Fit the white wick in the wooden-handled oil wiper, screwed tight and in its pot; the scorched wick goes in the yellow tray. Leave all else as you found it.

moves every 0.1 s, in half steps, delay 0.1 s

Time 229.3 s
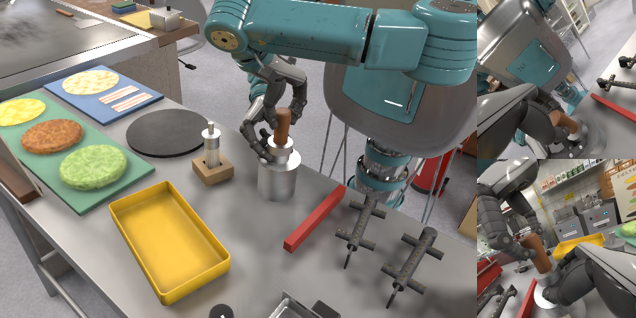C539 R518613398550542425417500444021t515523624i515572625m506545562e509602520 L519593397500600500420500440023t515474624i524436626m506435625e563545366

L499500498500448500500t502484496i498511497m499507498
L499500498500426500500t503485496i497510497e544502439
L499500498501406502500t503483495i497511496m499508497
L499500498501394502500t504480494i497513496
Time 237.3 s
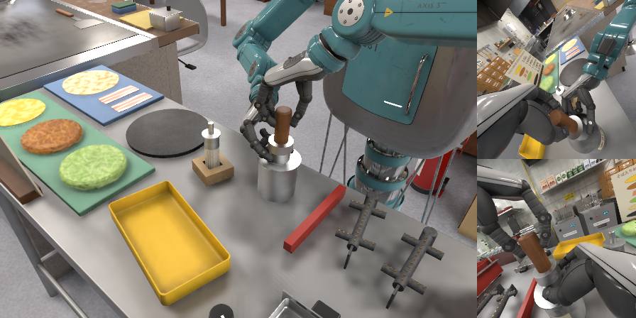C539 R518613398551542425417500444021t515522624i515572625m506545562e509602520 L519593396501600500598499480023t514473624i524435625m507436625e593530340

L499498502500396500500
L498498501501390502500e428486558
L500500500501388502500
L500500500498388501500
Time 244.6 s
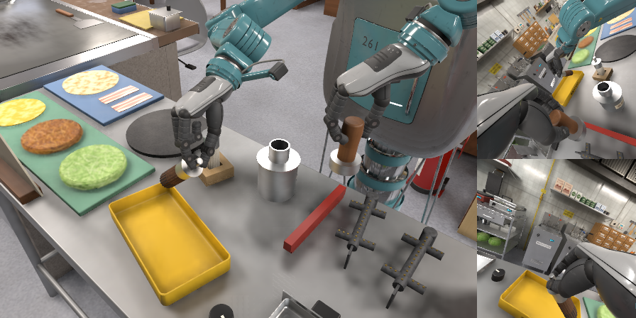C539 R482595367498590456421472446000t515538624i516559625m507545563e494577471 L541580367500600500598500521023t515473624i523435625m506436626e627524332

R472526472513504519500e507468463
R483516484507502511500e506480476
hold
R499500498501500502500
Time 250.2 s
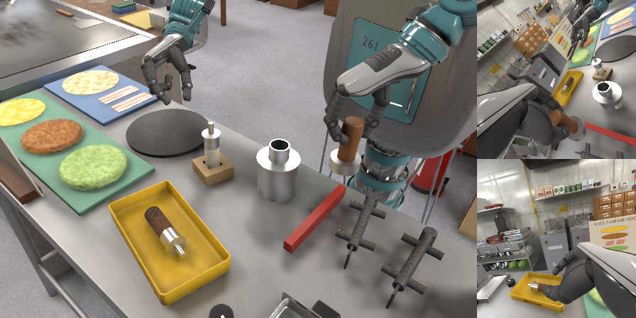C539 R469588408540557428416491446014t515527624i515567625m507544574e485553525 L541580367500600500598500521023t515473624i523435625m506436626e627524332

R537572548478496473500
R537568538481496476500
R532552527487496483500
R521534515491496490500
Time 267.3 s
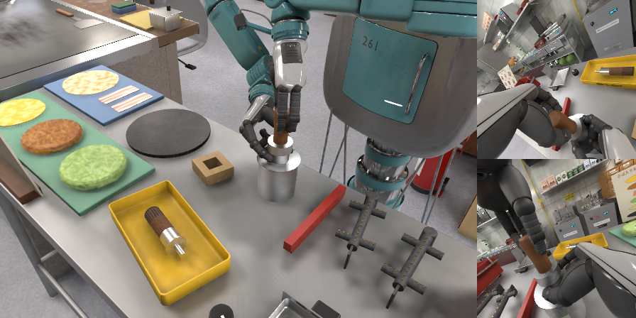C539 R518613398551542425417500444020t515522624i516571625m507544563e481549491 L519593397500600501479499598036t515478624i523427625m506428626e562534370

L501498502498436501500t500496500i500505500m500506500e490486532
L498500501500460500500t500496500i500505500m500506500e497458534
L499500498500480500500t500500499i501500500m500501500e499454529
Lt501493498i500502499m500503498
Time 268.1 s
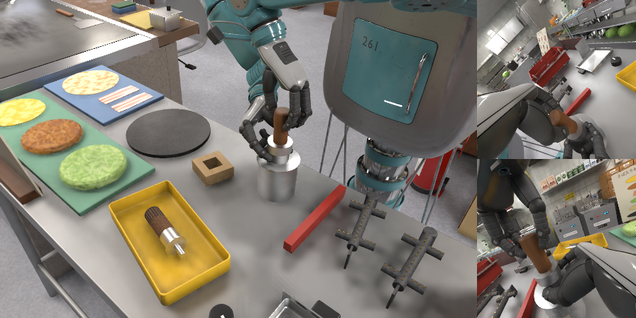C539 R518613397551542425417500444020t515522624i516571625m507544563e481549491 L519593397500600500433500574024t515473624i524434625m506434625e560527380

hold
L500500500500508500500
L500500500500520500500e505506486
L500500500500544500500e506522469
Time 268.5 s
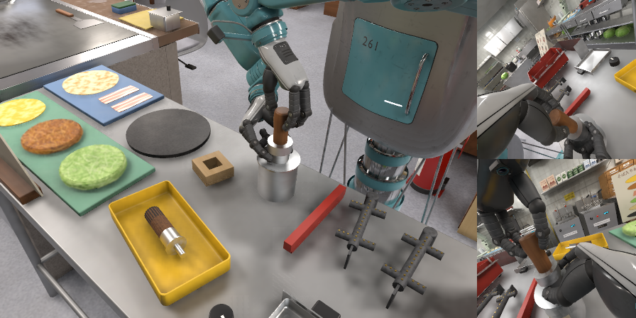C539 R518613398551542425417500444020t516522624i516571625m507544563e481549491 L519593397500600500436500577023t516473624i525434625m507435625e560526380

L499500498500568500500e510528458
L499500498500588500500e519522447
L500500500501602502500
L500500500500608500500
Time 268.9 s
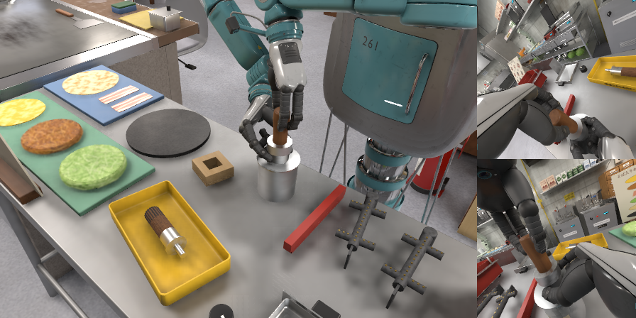C539 R518613398550542425417500444020t516522624i516571625m507544563e481549491 L519593397500600500484500599023t516473624i525434625m507435625e562531372

L499500498500610500500
L500500500500610500500
L500500500500610500500e562490428
L500500500500610500500
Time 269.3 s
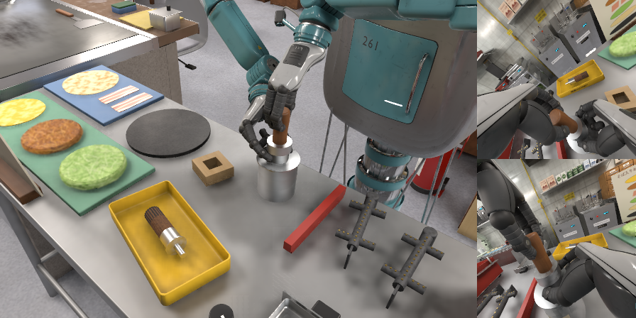C539 R518613398550542425417500444020t516523624i516571625m507544563e481549491 L519593397500600500561500579023t516473624i525434625m507435625e571528359

L500500500500610500500e576504428
L500500500502610499500t500481494m499509496
L500500500502610499500e569512449
L502500499502600499500e553496467
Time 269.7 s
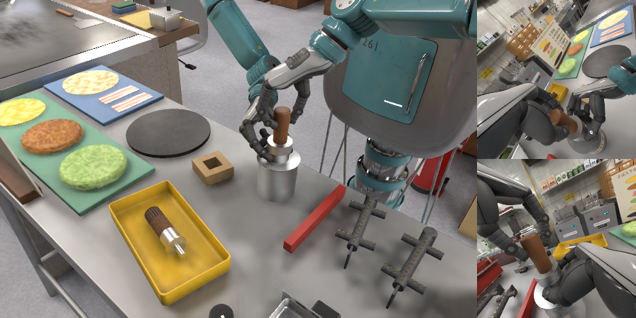C539 R518613398550542425417500444020t516522624i516571625m507544563e481549491 L519593397500600500599500511023t516472624i524434625m506435625e586528344

Re500502500 L500500500500586500500e530474490
L498500501500576500500
L498500499500572500500
L499500498500572500500
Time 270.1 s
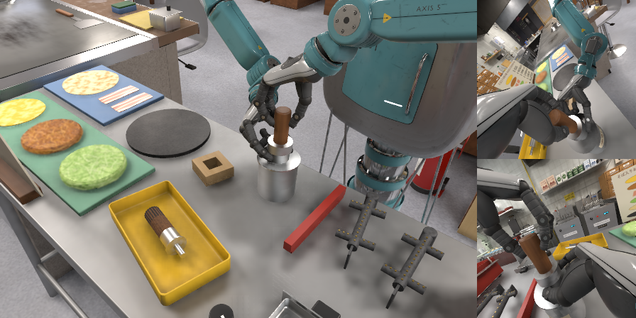C539 R518613398550542425417500444020t515522624i516571625m507544563e481550491 L519593397501600499587499451023t515472624i524434625m506435625e594526340

L500498500500572500500
L500500500500580500500
L500500500500594500500e456552520
L500500500500604500500
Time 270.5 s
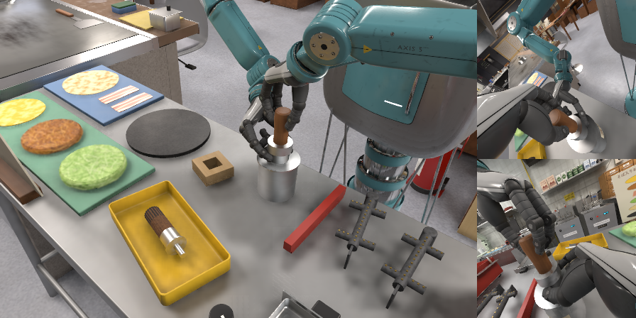C539 R518613398550542425417500444020t515522624i516571625m507544563e481549491 L519593396500600500548499412023t515472624i524434625m506435625e591537339

L501500502500608500500
Rt503524494i502478494m500501499 L501500502500610500500e420516566
L501500502498612501500
L501500502498606501500
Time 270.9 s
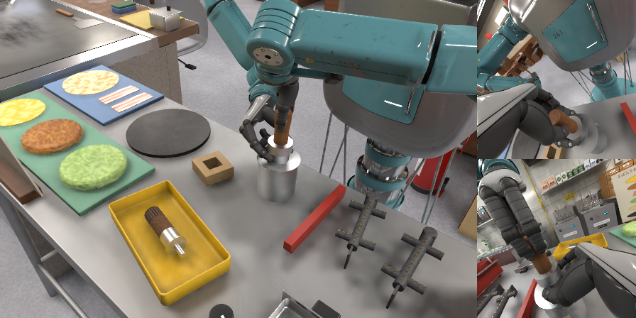C539 R518613398550542425417500444021t516522624i515571625m507545563e481549491 L519593396500600501471501404023t515472624i524434625m506435625e577545349

L501500502498594499500e440494580
L500500500496574499500t500490498i499505499m500505499
L500498500496550501500t500499500i500499500m500501500
Lt500501500m500499500
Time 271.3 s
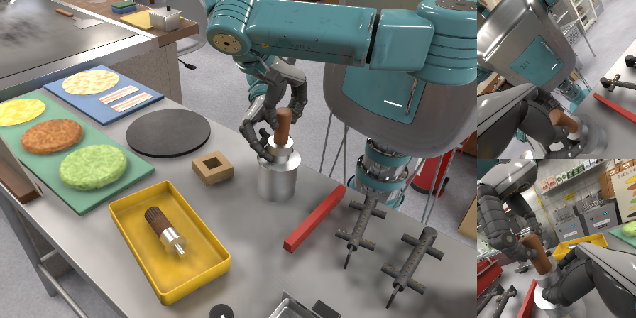C539 R518613398550542425417500444021t516522625i515571625m507545562e481549491 L519593397500600501421501439024t515473624i524434625m506435625e564544365

L499500498496494501500t500501500i500498500m500498500
L499500498498466501500t500501500i500498500m500498500
L501500498500440500500t500502500i500497500m500497500e530500451
L501500498500418500500t500503499m500497499
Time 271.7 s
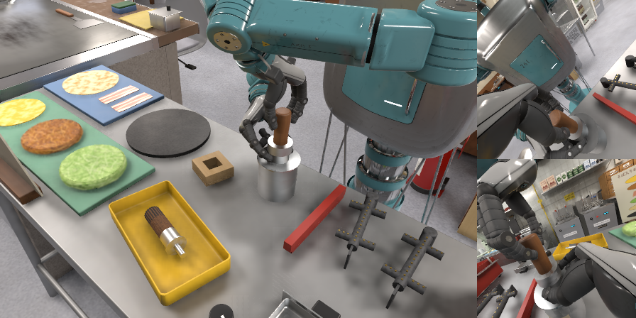C539 R518613398550542425417500444021t516522625i515571625m507545562e481550491 L519593397500600500428500430029t515476624i525431625m506432626e564544365

L499500498500402500500
L500500500500392500500t500501500i500499500m500497500e576494420
L500500500500388500500i499499500
L500500500501388502500t500501501e579470438
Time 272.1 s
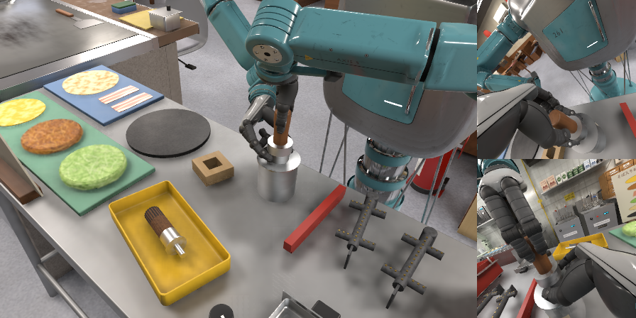C539 R518613398550542425417500444021t516522625i515571625m507545562e481549491 L519593397500600499482499402033t515478624i525429625m506429625e577544350

L500500500502390501500i500499500
L500498500502400501500e558440470
L500498500502414501500i500499500e535424493
L500500500501426502500
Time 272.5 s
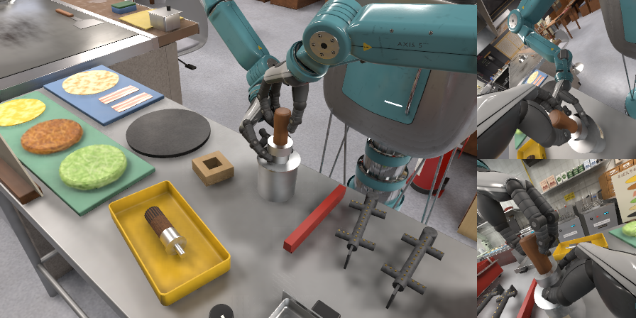C539 R518613398550542425417500444021t516522625i515571625m507545562e481550491 L519593396501600499563499422036t515479624i524428625m506428625e591535340

L502500499501430502500
L502500501502432499500e503466510
L501500502502432499500e495514497
Re500500500 L498500501501426502500e486542493
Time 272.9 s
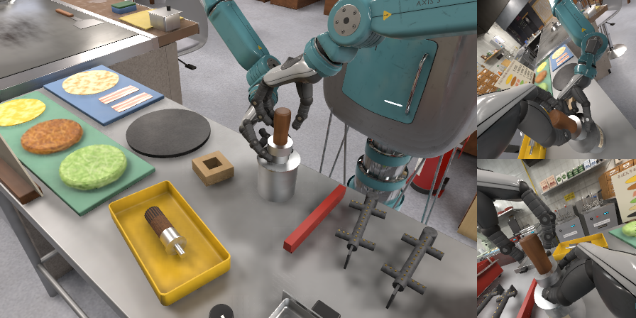C539 R518613398550542425417500444021t516522625i515571625m507545562e481550491 L519594397501600500593499463036t515479625i524428625m506428625e593522342

Rt501524493 L498500499501412502500e466536511
L498498501500398500500
L498498501500390500500
L498500501498388501500
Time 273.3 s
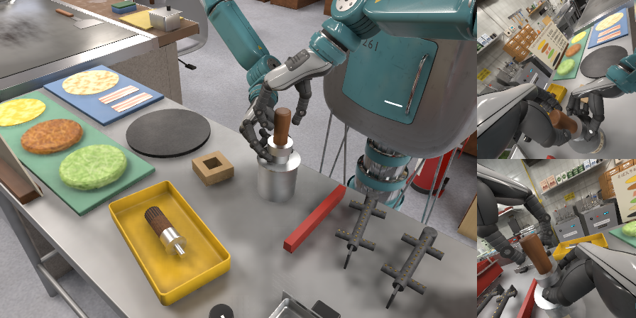C539 R518613398550542425417500444021t515522624i515571625m507545562e481550491 L519593397501600501596499528036t515479625i524428625m506428625e587528344

L500500500498386501500e423492576
L502500501498388501500e429488583
L500500500498388499500e440494578
L500502500499388498500
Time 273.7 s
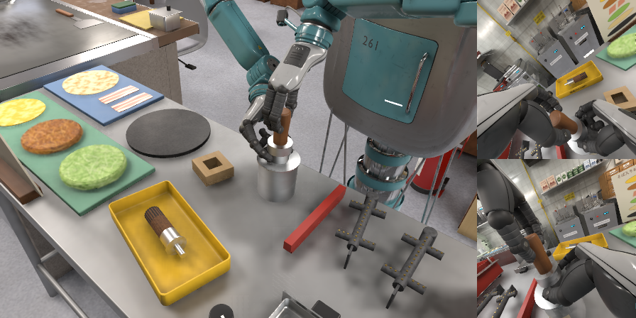C539 R518613398550542425417500444021t515522624i515571625m507545562e481549491 L519593397499600501554500584036t515479625i524428625m506428625e572527358

L500500500499388498500e455538557
L502500501499390498500t500497500i500502500m500503500
L502502501499400498500t500494500i500504500m500505500e473520546
L501500502500416500500e482498540
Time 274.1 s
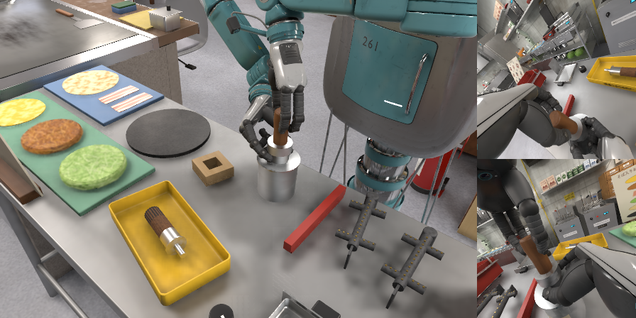C539 R518613398550542425417500444021t515522624i515571625m507545562e481550491 L519593396500600500467500594033t515478625i524429625m506429625e562533371

L501500502500442500500t500495500i500504500m500505500e491484529
L500500500500464500500t500501500i500504500m500505500e497454534
L499500498500482500500i500504500m500505500e503452526
Lt501493499i500501500m500501500
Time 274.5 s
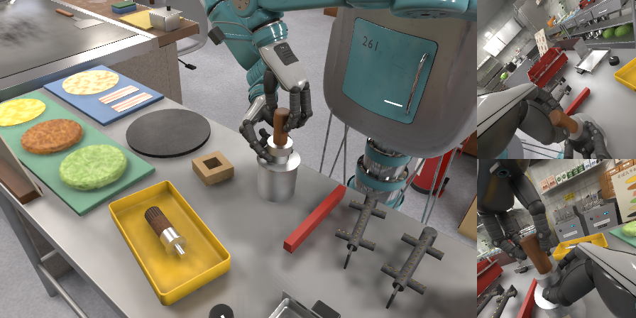C539 R518613398550542425417500444021t515522624i515571625m507545562e481549491 L519593397500600500433500575027t514476625i524433625m506435626e560529379

Lt502483496i499503499m500503498
Lt503476493i499506498m500507496
Li499508498m500509496
L499500498500506500500t502479493i499510497m500511496
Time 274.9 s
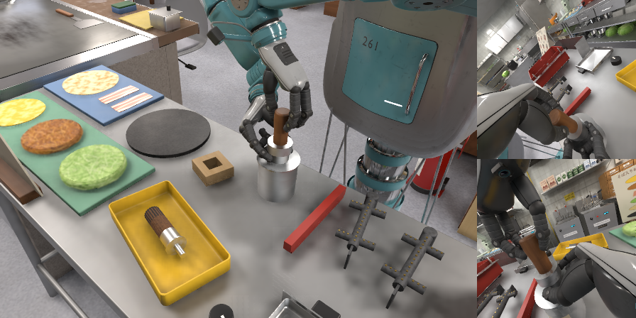C539 R518613398551542425417500444021t515523624i515572625m507545562e481549491 L519593397500600500433500574023t515472624i524433625m506434625e560526380

L499498498500516500500e502504491
L500500500500536500500e504518476
L500500500500560500500e508530461
L499500498500582500500e515532448
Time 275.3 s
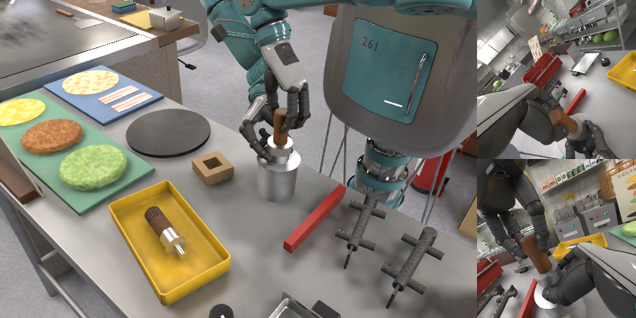C539 R518613398550542425417500444021t515523624i515572625m507545562e481550491 L519594397500600500448500586023t515472624i524433625m506435625e560528378

L499500498501598502500
L498498501501608502500e534476448
L498498501498610501500e544462445
L500500500500610500500
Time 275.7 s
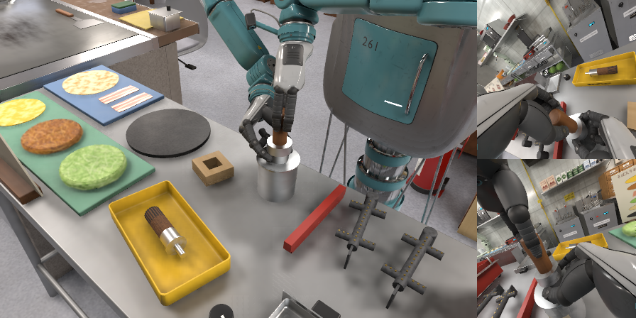C539 R518613398550542425417500444021t516523624i515572625m507545562e481550491 L519594397500600500518500598023t515472624i524433625m506435625e565529367

L500500500500610500500
L500500500500610500500
L500500500500610500500
L500500500502612499500
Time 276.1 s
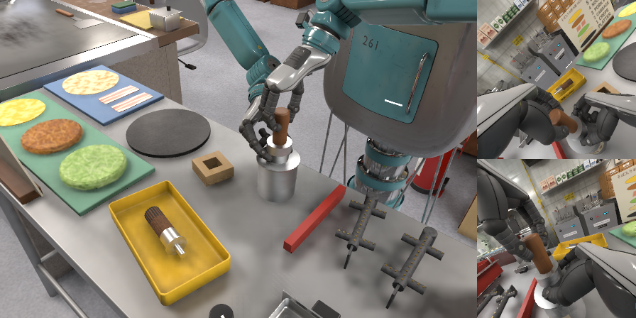C539 R518613398550542425417500444021t515523624i515572625m507545562e481549491 L519594397500600500584500554023t515472624i524433625m506435625e577526353

L502500499502612499500e575512441
L501500502500602500500e557490464
Re499500498 L501500502500588500500e532470489
L501498502502576499500
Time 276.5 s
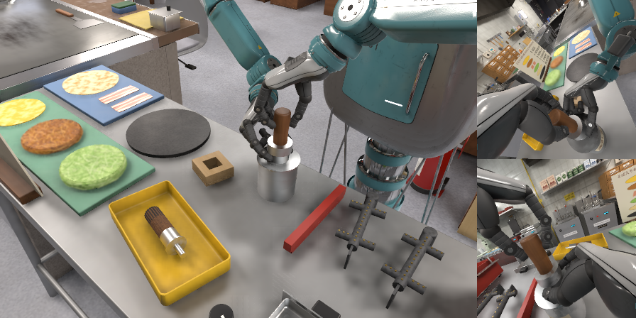C539 R518613398551542425417500444021t515523624i515571625m507545562e481549491 L519594396501600499598499481023t515472624i524433625m506435625e591527341

L498498501502572499500
L498500501500572500500
L498498501500572500500
L500498500500576500500
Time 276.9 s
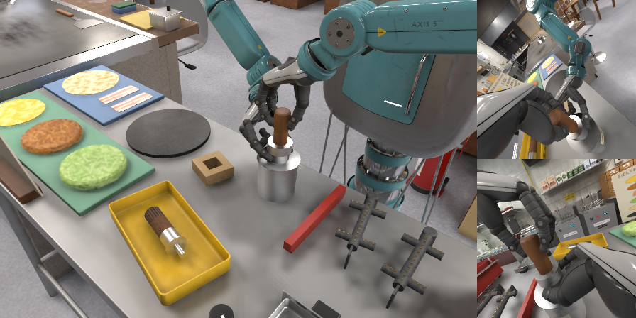C539 R518613398550542425417500444021t515523624i515572625m507545562e481549491 L519594396501600499575499434023t515472624i524433625m506435625e593529340

L501500502500588500500
L501500502500600500500e447550528
L501500502500608500500
L501500502500610500500e421520562
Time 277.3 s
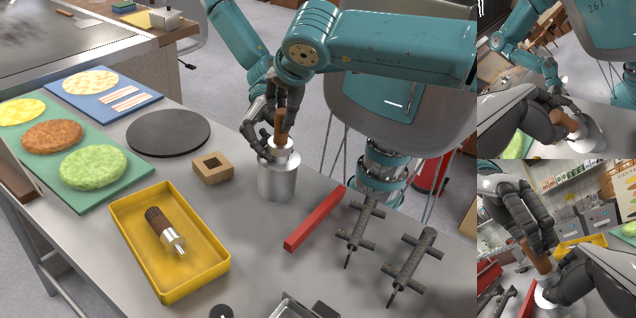C539 R518613398550542425417500444021t515523624i515572625m507545562e481549491 L519594396500600500519500402023t515472624i524433625m506435625e586541342

L501500502498612501500
L502500501498610501500
L502498501498600499500e436494581
L500498500496584499500t501485496i499507498m500507497
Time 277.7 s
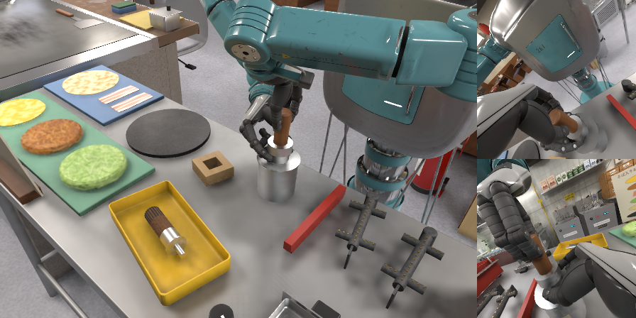C539 R518613398550542425417500444021t515522624i515571625m507545562e481549491 L519594397499600502443501418023t515472624i524433625m506435625e570545356

L500500500496558499500t500496499i500502499m500502499
L502500499496532499500t500501500i500499500m500499500
L501500498496506501500t500501500i500498500m500498500
L501498498498480501500t500501500i500497500m500498500
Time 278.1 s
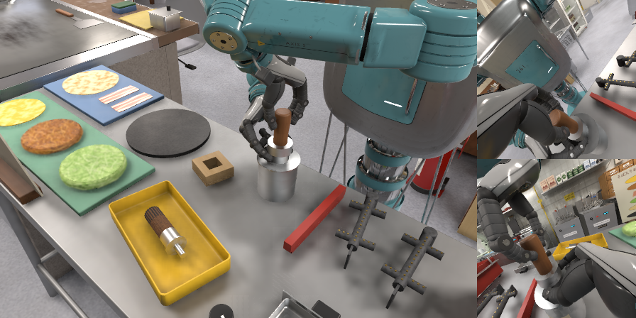C539 R518613398550542425417500444021t515522624i515571625m507545562e481549491 L519594397500600501418501443026t515475624i525433625m506434625e563545367

L499500498498450501500t500501500i500497500m500497500e525498460
L499500498498426501500t500503499i500496500m500495500
L499500498500406500500t500503500i500498501e559498425
L499500498500394500500
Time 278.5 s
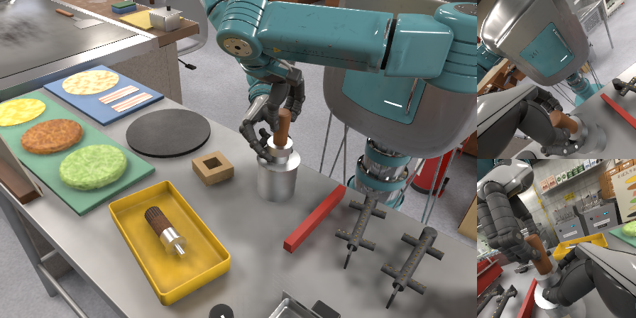C539 R518613398550542425417500444021t515522624i515572625m507545562e481549491 L519594397500600499447499415033t515477624i525429625m506430625e568544360

L499500498500388500500i499500500
L500500500502388501500e581480431
L500500500502390501500
L500500500501394502500e563442465
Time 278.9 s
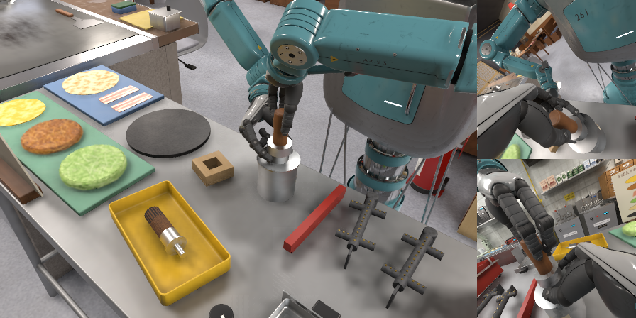C539 R518613398550542425417500444021t515523624i515572625m507545562e481549491 L519594397501600499524499403036t515479625i524428625m506428625e583542344

L500500500501408502500e542424487
L502498499502424501500
L502500499502432501500
L502500499501434502500e506444515
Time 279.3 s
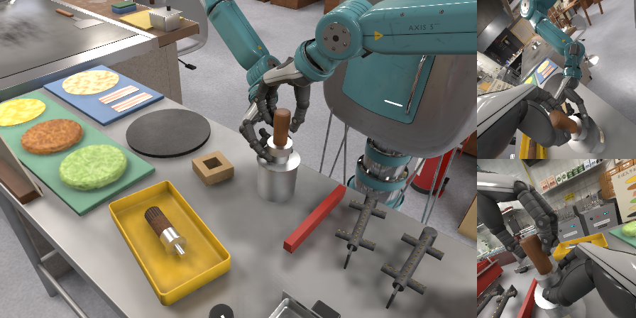C539 R518613398550542425417500444021t515523624i515572625m507545562e481549491 L519594396501600500577499437036t515479625i524428625m506428625e593529340

L501500502500434500500e498482507
L501500502502432499500e489522499
L498498501500424500500e479544499
L498498499500406500500
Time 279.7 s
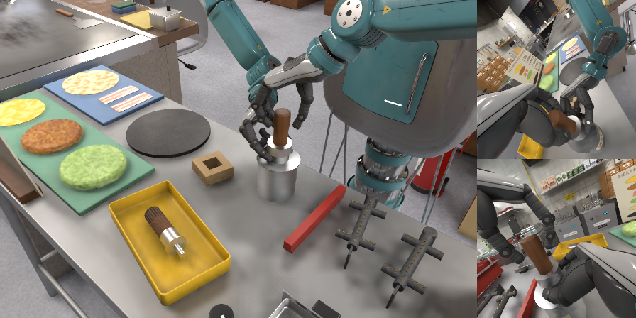C539 R518613398550542425417500444021t515523624i515572625m507545562e481549491 L519594397501600500598499481036t515479625i524428625m506428625e592524342

L498498499501392502500
L498498501499388502500
L499500502498388501500e420494573
L500502500499388498500e426490579
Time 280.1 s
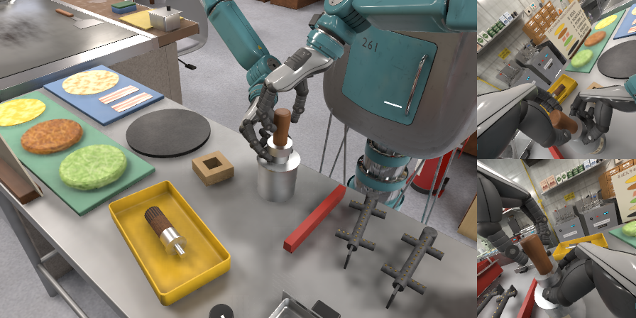C539 R518613398550542425417500444021t515523624i515572625m507545562e481550491 L519594397500600501584500554036t515479625i524428625m506428625e581527348

L500500500499388498500e434490581
L500500500498388499500
L501502502498388499500e448544561
L502502501500388500500
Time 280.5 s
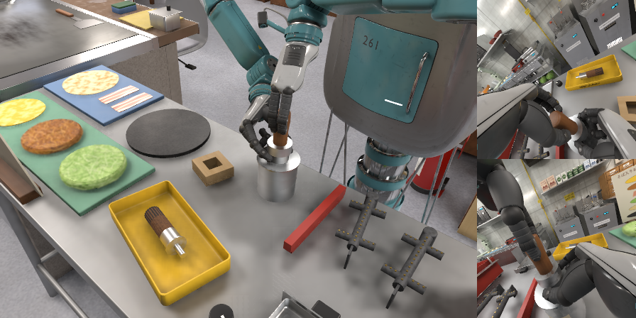C539 R518613398550542425417500444021t515523624i515572625m507545562e481549491 L518594396500600500518500598036t515479625i524428625m506428625e568527364

L502502499500394500500t500494500i500504500m500505500e469528547
L500500500499406498500e479502545
L501500502499426498500t500494500i500504500m500505500e486496535
L501500502500452500500t501500500i500504500m500505500e490472534
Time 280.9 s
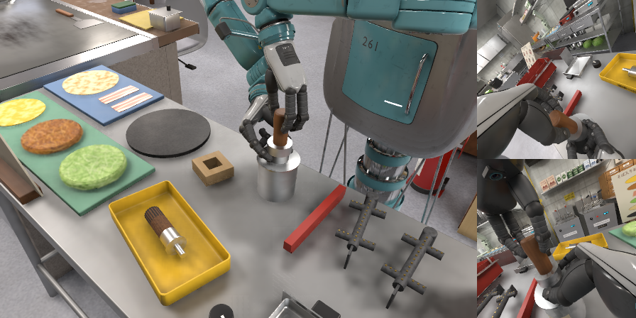C539 R518613398550542425417500444021t515523624i515572625m507545562e481549491 L519594397500600500447500585028t515475625i524432625m506432625e560533374

Rt501524493i504477494 L500500500500472500500t501500500i500504500m500505500e500446533
Lt501496499i500501500m500501499
Lt501487497i499503499m500504498
L499500498500500500500t501479494i499506498m499507496
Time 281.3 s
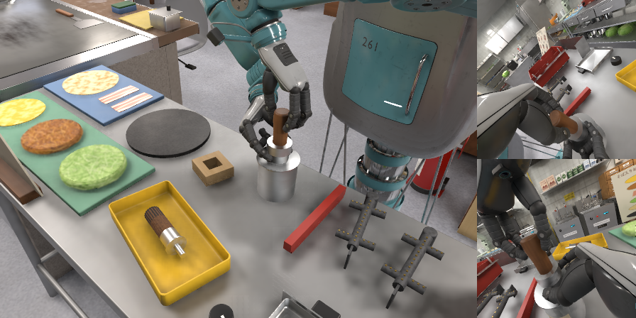C539 R518613398550542425417500444021t515523624i516572626m507545562e481550491 L519594397500600500433500574026t515475625i524433625m507434626e560527380

Lt501478493i499509497m499510496
L500498500
L500498500500502500500t501483495i499508498m500509497
L500498500500510500500t502482495i499509498m500510496
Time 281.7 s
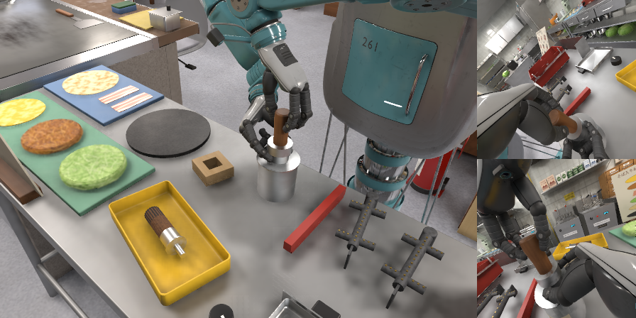C539 R518613398551542425417500444020t515523624i517572626m507545562e481549491 L519594397500600500433500574023t515472624i524434625m506434625e560527380

L500498500500522500500t502481494e503504489
L500500500500546500500e508518469
L501500498500570500500t501481494e511532454
L499500498500590500500t501480494i498510497m500511496e519526445
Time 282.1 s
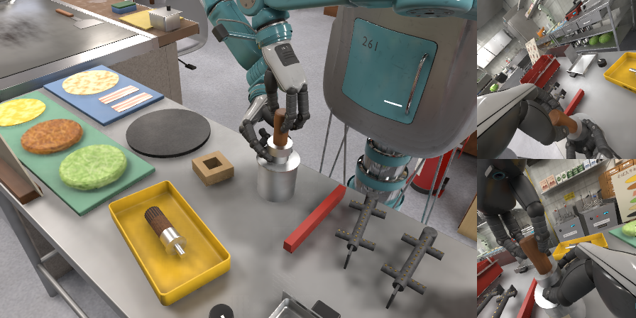C539 R518613398551542425417500444020t515523624i517572626m507545562e481549491 L519594397500600500453500588023t515472624i524434625m506434625e560528377

L498498499501602502500t501477492i498511496m500512495
L498498501501608502500t502474491i498512496m500513495e540464446
L500498500500610500500t502473490i498513496m500514494
L502498499499612498500
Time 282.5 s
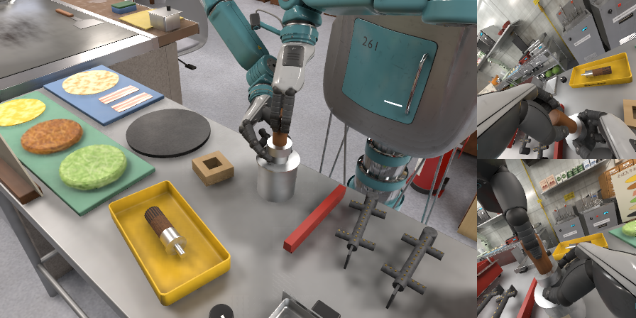C539 R518613398551542425417500444020t515523624i517572626m507545562e481549491 L519594396500600500526500597023t515472624i524434625m506434625e566528366

L499500498500612500500
L499498498500610500500
L500498500500610500500
Rt502523493 L500498500502610499500e574514437
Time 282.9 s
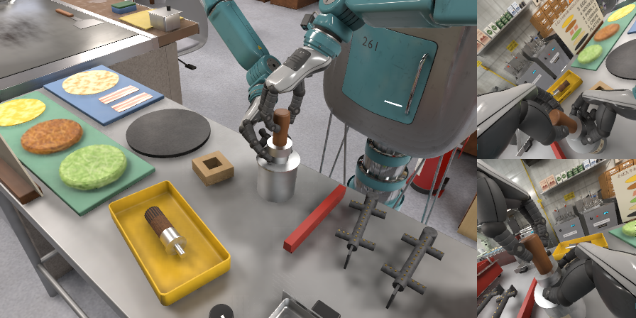C539 R518613398551542425417500444020t515523624i517572626m507545562e481549491 L519594397501600499588500547023t515472624i524434625m507434625e579526351

L499500498502608499500
L499500498502598499500e551506466
L499500498502586499500
L498498499502578499500
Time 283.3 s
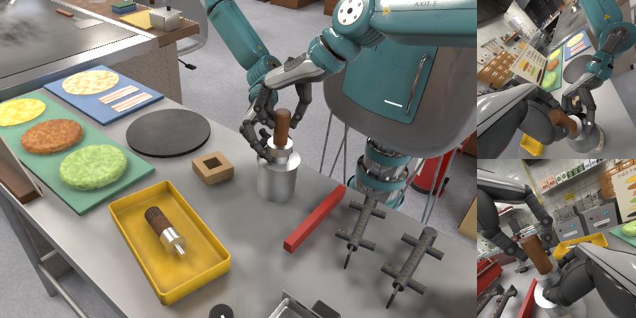C539 R518613398551542425417500444020t515523624i517572626m507545562e481549491 L519594396501600499597499474022t515472624i524434625m507434625e592529341

L498498499502576499500
L498498499500576500500
L500498500500578500500
L500500500500588500500
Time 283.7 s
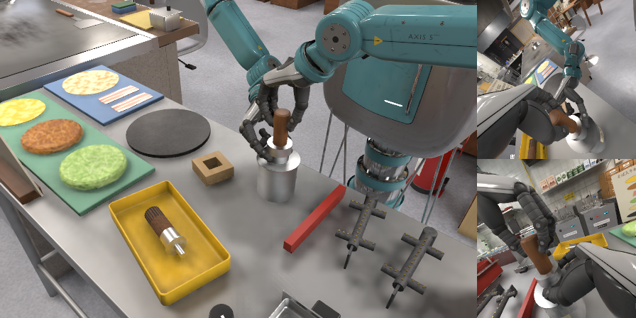C539 R518613398550542425417500444020t516523624i517572626m507545562e481549491 L519594396501600499568499427023t515472624i524434625m507434625e593534339

L500500500500598500500
L500500500500606500500
L501500502500610500500
L501498502500602500500e426506565
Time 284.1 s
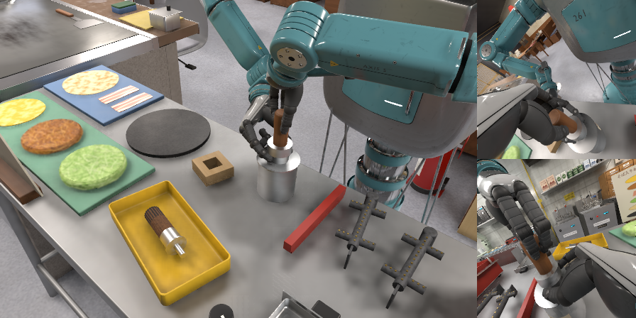C539 R518613398550542425417500444020t516523624i517572626m507545562e481549491 L519594396500600500503500400022t515472624i524434625m507434625e583545344

Rt503523494i501476493 L501498502498588501500
L500498500498572501500
L501498502498558499500
L500498500496546499500
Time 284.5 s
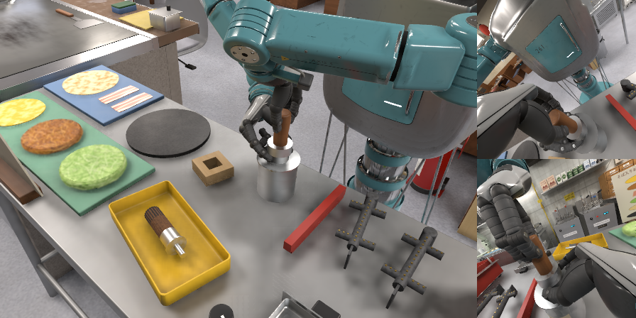C539 R518613398550542425417500444021t516522624i515571625m507545562e481549491 L519594396500600502446501416023t515472624i524434625m507434625e570547356

L500498500496538501500
L500498500498534501500
L500498500498534501500t502475492i498512497m499513495e483488529
L500498500498534501500t501474491i498512496
